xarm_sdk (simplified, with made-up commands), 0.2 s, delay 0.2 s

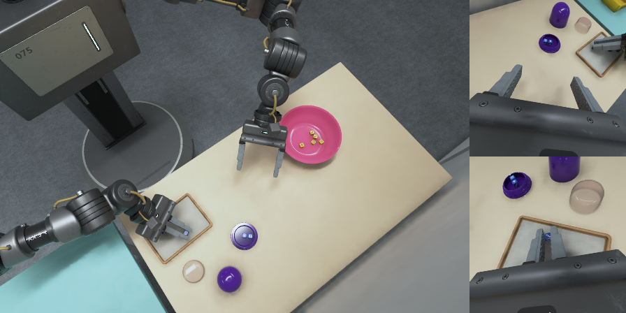R 594 -22 25, 67 35 -65, 47 -88 0, 12. L 594 227 108, 51 -59 -63, -76 -65 0, 86. Base. Camera 764 10 957, -26 21 -94, 62 79 1
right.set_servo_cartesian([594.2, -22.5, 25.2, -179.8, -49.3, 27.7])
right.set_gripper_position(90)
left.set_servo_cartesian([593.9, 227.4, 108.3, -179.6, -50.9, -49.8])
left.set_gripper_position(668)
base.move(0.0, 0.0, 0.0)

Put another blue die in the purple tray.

right.set_servo_cartesian([595.0, -21.6, 33.1, -179.9, -49.3, 27.8])
right.set_gripper_position(0)
left.set_servo_cartesian([593.9, 227.3, 108.3, -179.6, -50.9, -49.8])
base.move(0.1, 0.0, 0.0)
